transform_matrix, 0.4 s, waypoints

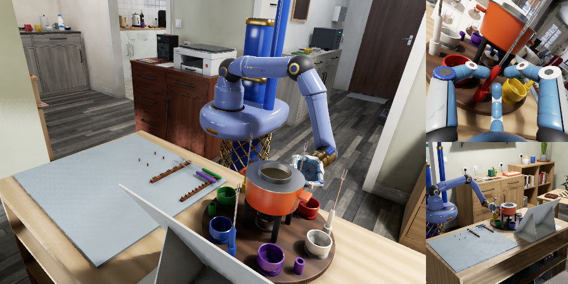R 393 487 86, 100 -6 0, -6 -100 -1, 26, tips 0 -21 132, 18 10 133, -18 10 133. Base. Camera 1094 692 531, -72 -54 -44, -62 79 6
matrix: 0.004 -0.057 0.998 0.393 -0.007 -0.998 -0.057 0.487 1.000 -0.006 -0.004 0.086; gripper: 0.026; thumb: 0.000 -0.021 0.132; index: 0.018 0.010 0.133; middle: -0.018 0.010 0.133
base: 0.000 0.000 0.000

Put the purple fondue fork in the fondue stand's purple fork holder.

matrix: 0.029 -0.096 0.995 0.364 -0.008 -0.995 -0.096 0.478 1.000 -0.006 -0.029 0.102; gripper: 0.028; thumb: 0.000 -0.022 0.132; index: 0.019 0.011 0.133; middle: -0.019 0.011 0.133
